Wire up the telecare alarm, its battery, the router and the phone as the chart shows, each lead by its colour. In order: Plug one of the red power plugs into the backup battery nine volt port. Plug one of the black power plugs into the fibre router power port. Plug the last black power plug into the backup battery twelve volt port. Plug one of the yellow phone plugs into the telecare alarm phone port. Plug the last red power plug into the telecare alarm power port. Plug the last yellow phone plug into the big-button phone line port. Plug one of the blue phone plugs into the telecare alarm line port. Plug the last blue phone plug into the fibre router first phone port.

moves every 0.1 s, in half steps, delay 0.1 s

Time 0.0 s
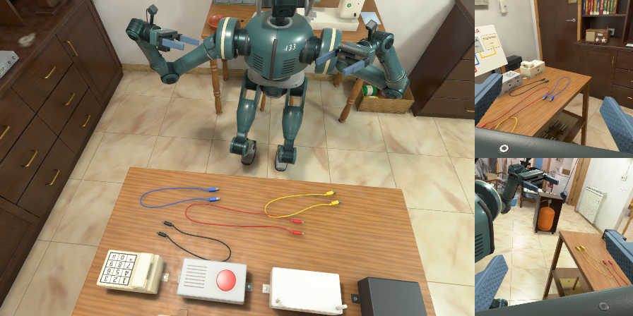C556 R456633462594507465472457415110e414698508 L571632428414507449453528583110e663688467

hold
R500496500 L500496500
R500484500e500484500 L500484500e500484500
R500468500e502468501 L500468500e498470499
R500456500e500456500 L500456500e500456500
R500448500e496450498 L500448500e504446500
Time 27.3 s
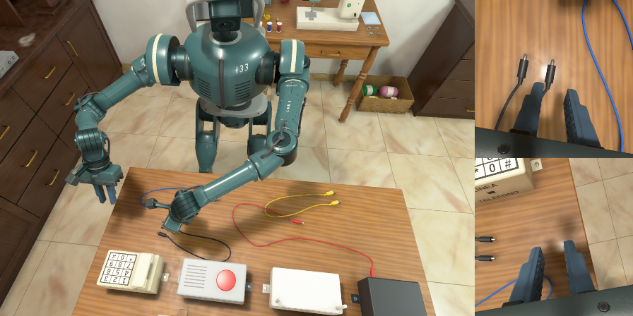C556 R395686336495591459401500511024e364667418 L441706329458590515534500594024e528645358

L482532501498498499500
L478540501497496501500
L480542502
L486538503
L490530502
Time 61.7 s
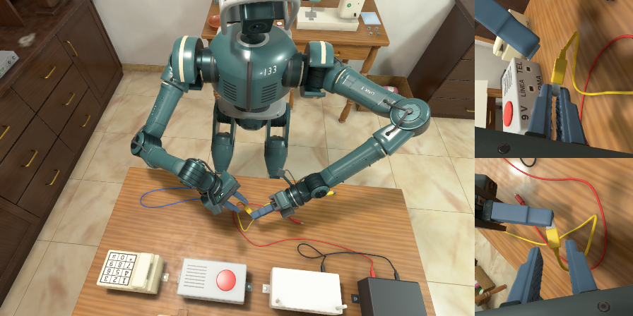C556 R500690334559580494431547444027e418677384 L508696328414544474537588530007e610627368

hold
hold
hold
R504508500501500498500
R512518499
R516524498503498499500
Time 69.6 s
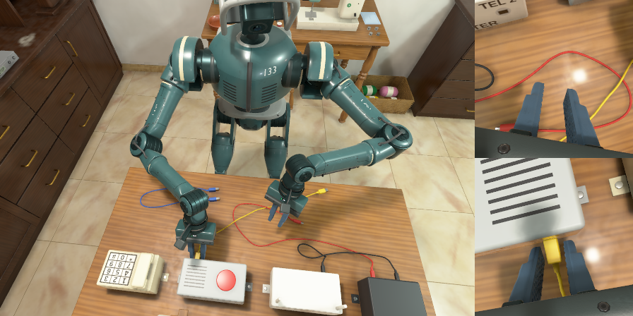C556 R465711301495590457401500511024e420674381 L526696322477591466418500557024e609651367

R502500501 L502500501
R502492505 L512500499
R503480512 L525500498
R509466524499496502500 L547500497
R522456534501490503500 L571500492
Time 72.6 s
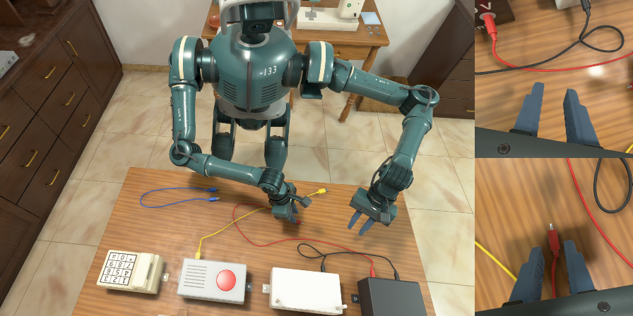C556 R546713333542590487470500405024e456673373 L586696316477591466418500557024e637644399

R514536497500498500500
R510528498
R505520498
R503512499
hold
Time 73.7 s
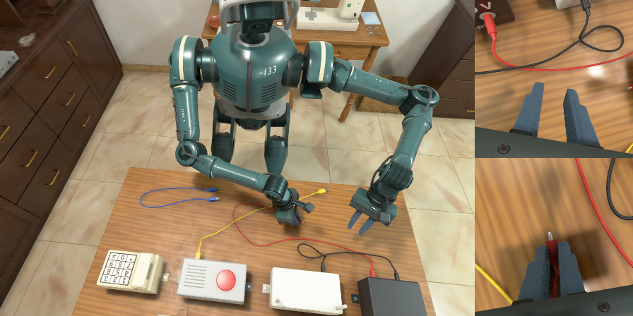C556 R548719332542590488471501404011e459675374 L586696316477591466418500557024e637644399

hold
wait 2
R499496497 L500502511502504501500
R497484497499502502500 L498502525503510499500
R490462493500508500500 L494504550503516497500
R476450490500518500500 L490508572503524497500
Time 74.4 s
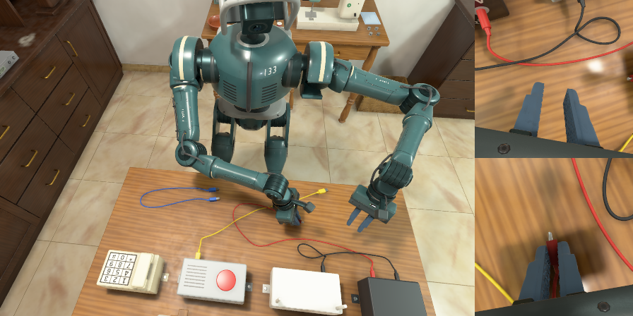C556 R547715331542590486469500405011e458673373 L586696322476592470422500562024e638643403

R457454483502532501500 L490512594506532496500
R439462475502544501500 L488516608507538494500
R426472470502554501500e455504502 L489520611507538494500
R420478467502560501500 L489522604507536494500
R419484467502560501500 L491524590505532493500
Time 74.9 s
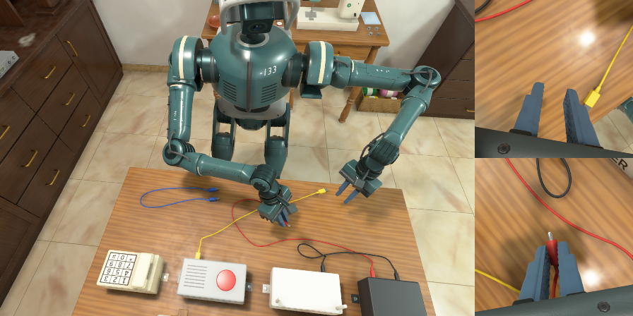C556 R530705325532591471431501427011e447672372 L583701350473595483446500584024e643638419

R417486466499560502500 L493522576504528495500
R416490468502560501500 L496516555503518497500
R416492468502560501500 L496510533503510499500
R420498463502560501500 L498504514501506498500
R426502459500558500500
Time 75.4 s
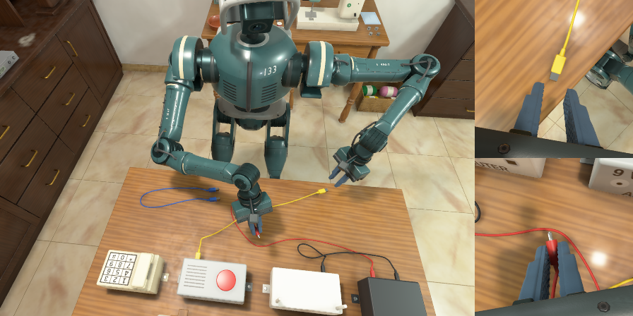C556 R507703316510591460403501476011e438672373 L582704363474596489460500592024e643636425

R440506458500550500500
R457510459502538501500 L500500500
R474510469500526500500
R485508480499516502500
R493504490
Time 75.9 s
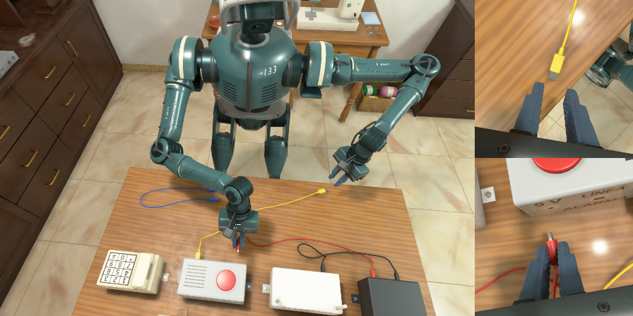C556 R496705307496592460400500509011e439671373 L582704363474596489460500592024e643636425

R497500497500502500500
R500500500
hold
hold
R502506496498500499500
R500512491496500500500
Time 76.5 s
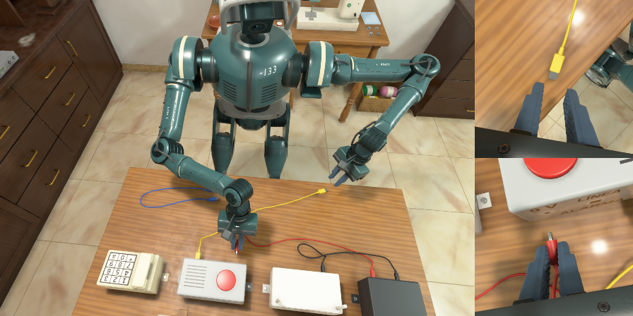C556 R496705306496591460401500510011e439671373 L582704363474596489460500592024e643636425

R497520486496498500500
R497524481494498499500
R497520477
R498512475496500500500
R499504478
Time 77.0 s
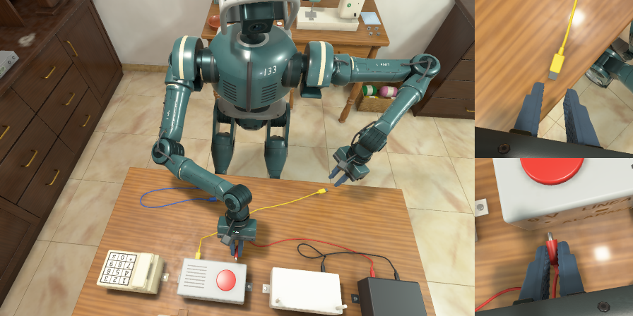C556 R495711301496590456400501510011e440672373 L582704363474596489460500592024e643636425

R498500484
R500498491
hold
hold
R500498489
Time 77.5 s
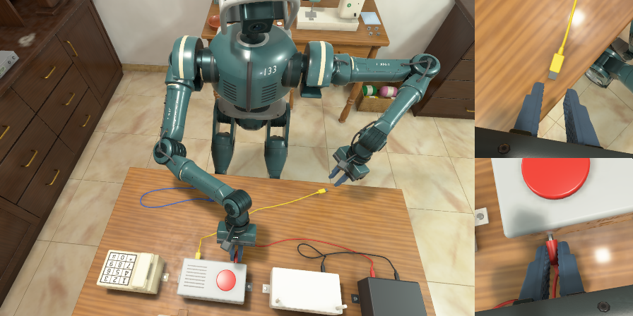C556 R495711299496590456400501510011e441671373 L582704363474596489460500592024e643636425

R498498484
R498498480
R498498475
hold
hold
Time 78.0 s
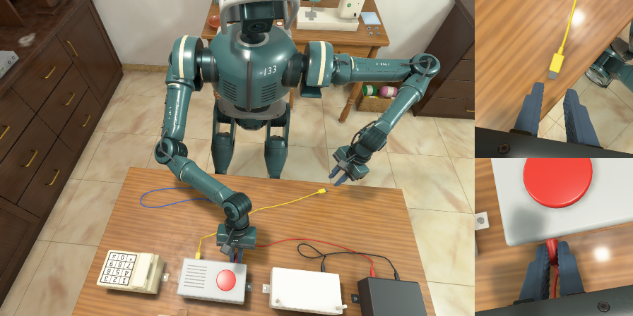C556 R495711298496590457400500510011e443670372 L582704363474596489460500592024e643636425

R499498488
R499498493
R499498497
R500498500
hold
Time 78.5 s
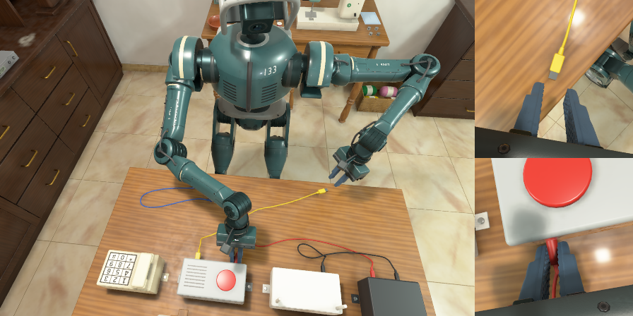C556 R495711298496590456400501510011e442671372 L582704363474596489460500592024e643636425

R500498500
hold
hold
R500498500500500500513
hold
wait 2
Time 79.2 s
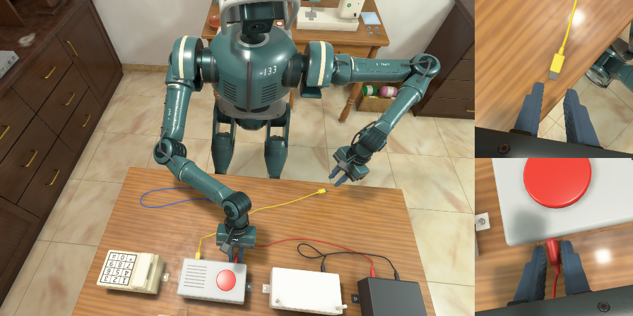C556 R495711297496589455400501510022e442671372 L582704363474596489460500592024e643636425

R500496504 L504500495
R500488509 L511498485499498502500
R505476518500498500500 L520496469
R511462531500494500500 L528494456498496504500
R524458541500484500500e490502502 L534492447498494504500
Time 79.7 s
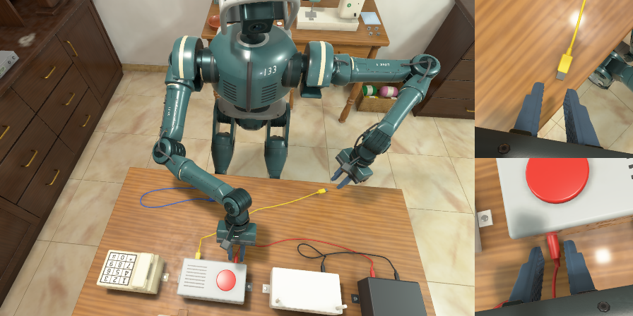C556 R496707301497589455400501508024e440670372 L585704358473596488459500591024e643636424

R541466546500472500500 L537490444498494504500
R557478549500460500500 L537492444498496504500
R565488550499450502500 L537492444498496504500
R573494552500444500500 L537492444497494503500
R580496557500440500500 L539492445497494503500
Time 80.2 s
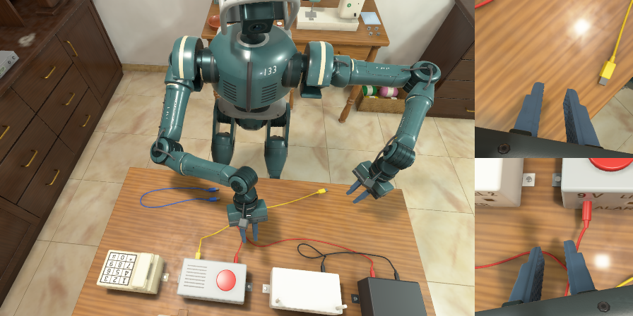C556 R510699313513589456404501473024e440671373 L595701343470594485455499589024e642639418

R583496560500438500500 L534492452498496504500
R581496559500438500500 L524494465499496502500
R581498559500438500500 L513496480
R580502561498438499500
R578508560498438499500 L501500498
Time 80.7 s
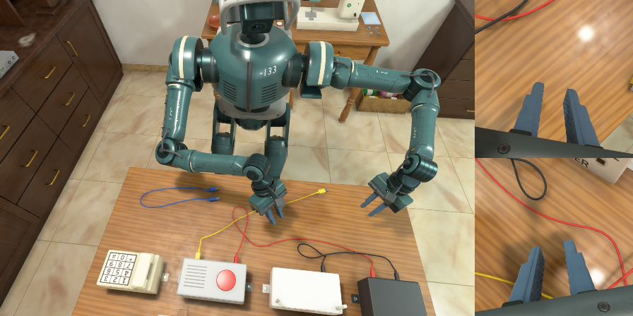C556 R532698329536588470435500424024e446670372 L602700333469594484452499588024e641641413

R578514562500438500500
R578516562500438500500
R575516559501440498500
R569514556501444498500
R564514554500446500500
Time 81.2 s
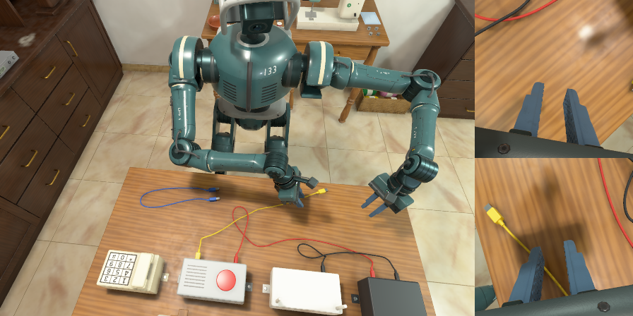C556 R552702344547588492482500402024e456670371 L602700333469594483452499588024e641641413

R559514550498452499500e557502510
R551512542498458499500
R538510532501466498500
R525506522501478498500
R514504513500488500500
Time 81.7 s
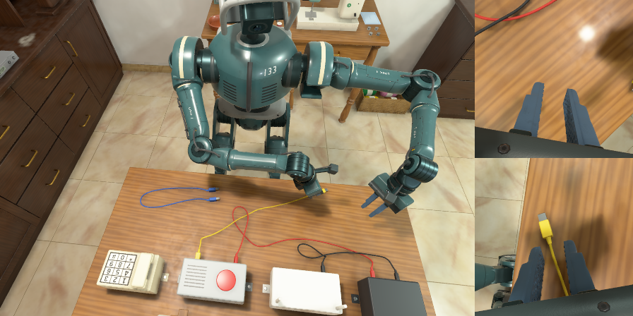C556 R567705357547587512525500403024e471669373 L602700333469594483452499587024e641641413

hold
hold
hold
hold
R504506502
R509516504500502500500
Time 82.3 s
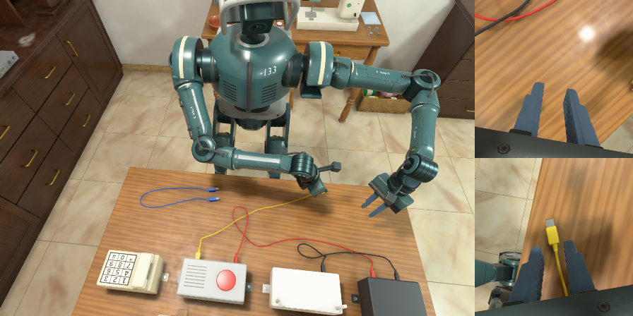C556 R569706359546587515531500405024e473669374 L602700333469594483452499588024e641641413

R516530507
R520540509500502500500
R518542508
R513538506
R509530504
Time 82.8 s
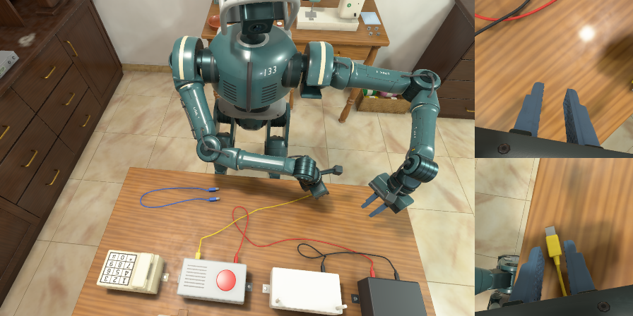C556 R573714360546587514529500404024e476672376 L602700333469594483452499587024e641641413

R505520502
R502512501
hold
L500502500499500502500
R500504500500500500476
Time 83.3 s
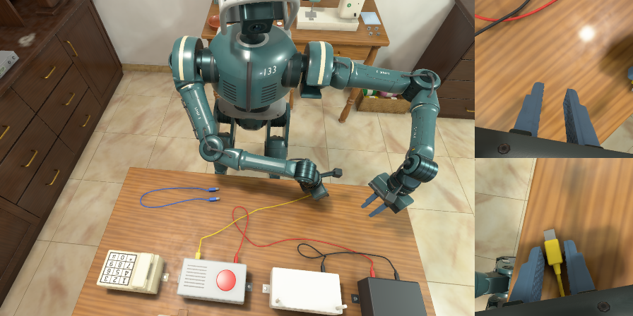C556 R574718361547587514529500404024e478673378 L602700333469594483452500588024e641641413

hold
hold
hold
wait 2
R501492498
R498478499499502502500
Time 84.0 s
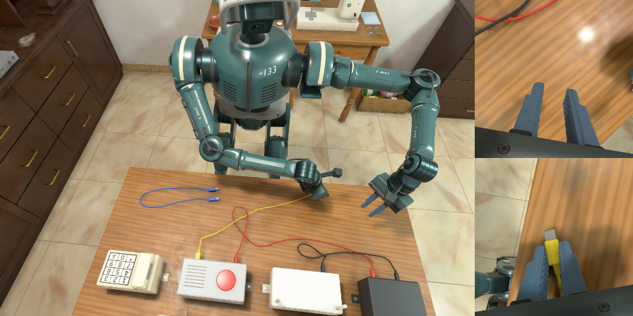C556 R574718361547587515529500404014e477673378 L602700333468593483452499588024e642641414

R485460495500506500500
R467450490500510500500
R447458486500516500500
R431474483500522500500e431510487
R419484480502526501500e423516492
